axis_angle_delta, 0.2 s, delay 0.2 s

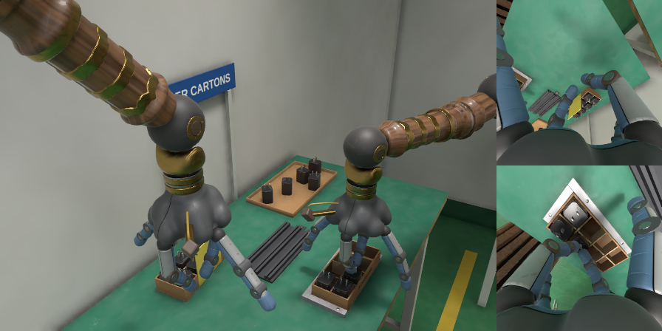R 314 47 73, 0 0 -100, 30 -95 0, 4, tips 0 -12 178, 116 0 177, 0 11 178, -115 0 177. L 370 399 199, 0 -2 -100, -30 95 -2, 16, tips 0 18 179, 146 0 158, 0 -17 179, -146 0 157. Camera -131 642 682, 73 -52 -45, -60 -80 -4

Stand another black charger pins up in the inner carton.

right position: 4.7 -3.2 2.8; rotation: 0.10 -0.13 0.99 0.5; gripper: 1.5; thumb: 0.0 -0.5 0.0; index: 2.5 0.0 -1.6; middle: 0.0 0.6 0.0; ring: -2.5 0.0 -1.5
left position: 0.0 0.0 0.0; gripper: 1.6; thumb: 0.0 0.0 0.0; index: -0.1 0.0 0.0; middle: 0.0 -0.1 -0.1; ring: 0.1 0.0 0.1
